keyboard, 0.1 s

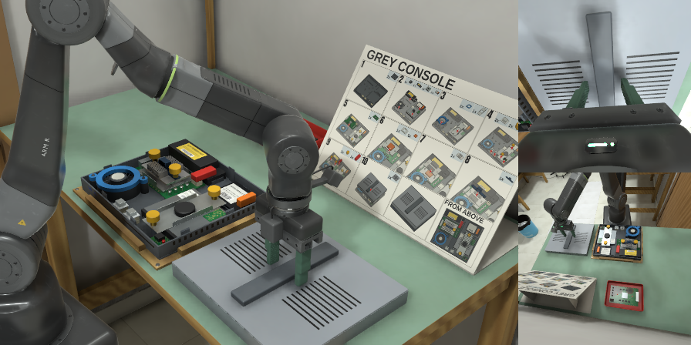R 47 693 849, 0 100 1, 63 0 -77, 60. Base. Camera 734, 0 52 86, 100 0 0

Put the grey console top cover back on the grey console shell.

-
